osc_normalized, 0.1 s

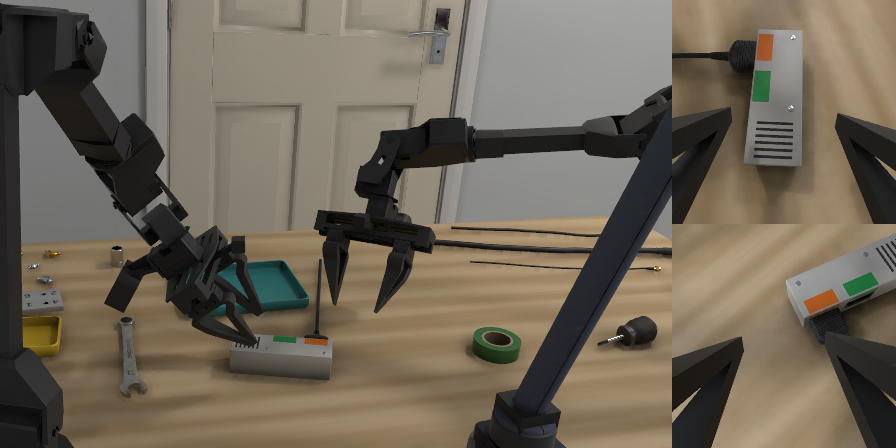R 282 53 74, -47 38 -80, 68 73 -6, 52. L 279 193 62, -23 -60 -77, -92 39 -4, 66. Camera -527 455 535, 85 -38 -37, -38 -92 8

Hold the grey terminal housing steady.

[0.002, 0.002, -0.002, 0.000, 0.000, 0.000, -0.58, -0.002, -0.006, -0.010, 0.005, 0.005, -0.008, -1.00]
